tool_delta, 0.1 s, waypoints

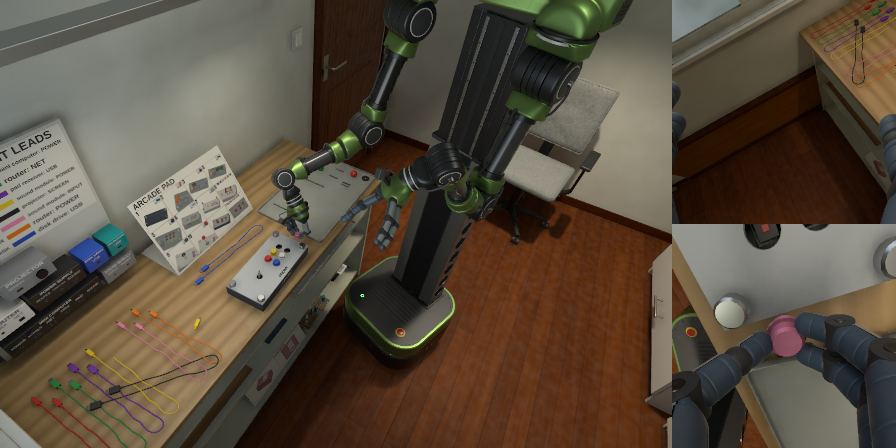R -69 1101 1012, 0 100 1, -76 0 65, 14, tips 0 -16 145, 12 16 146, -12 15 147. L 108 662 632, -61 53 -59, -49 34 80, 126, tips 0 75 145, 12 -75 147, -12 -74 146. Base. Camera 1184, 5 72 70, 100 -7 0

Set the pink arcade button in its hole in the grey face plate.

R567492506501501504487t500510496i500492497m500491497 L500500499499500500500t500499500i500500500m500500500 B500500500
